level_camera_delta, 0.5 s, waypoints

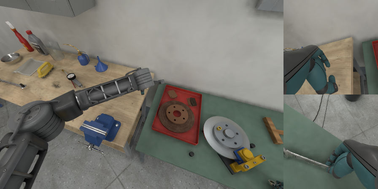R 707 752 -5, 38 71 60, -8 67 -74, 0, tips 14 41 123, 23 54 125, 7 55 124, -10 43 56. L -5 510 430, 0 100 3, 23 3 -97, 14, tips 17 -26 107, 17 -68 108, 6 -43 74, -10 -41 66. Base. Camera 780, 0 79 61, 100 0 0

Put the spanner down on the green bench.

R501504500501499500500t504540474i494474485m498479487r500500500 L501500500500501500501t500500500i500500500m500499499r500500500 B500500500
